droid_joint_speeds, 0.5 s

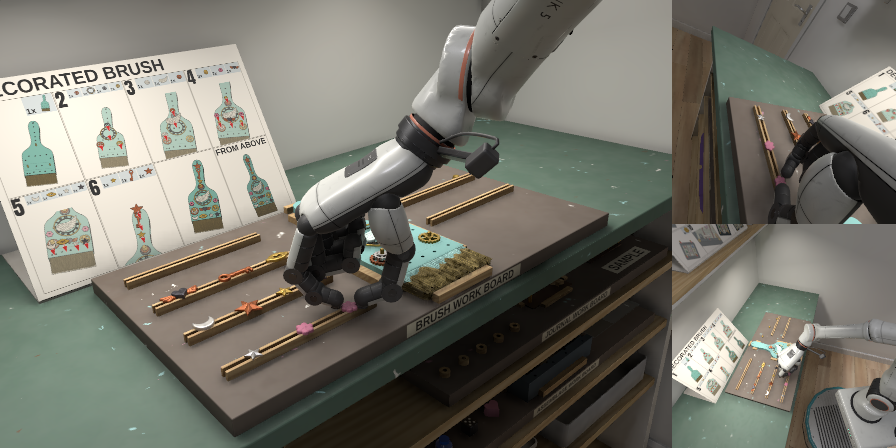R joints 46 3 125 34 59 -119, 462 -211 832, 2 1 -100, 90 43 3, 1, tips 25 50 155, 26 82 157, 9 62 93, -14 58 83, -30 58 75. Torso joints 369. Base. Camera 183 320 1205, 44 -80 -41, -89 -46 -4

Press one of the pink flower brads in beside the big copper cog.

[0.07, 0.10, -0.26, -0.16, 0.19, 0.02, 1.00, 0.000, 0.000, 0.000, 0.000, 0.000, 0.000, 0.000, 0.006, -0.006, 0.000, 0.004, -0.003, -0.001, 0.001, -0.002, 0.000, 0.000, 0.000, 0.000]
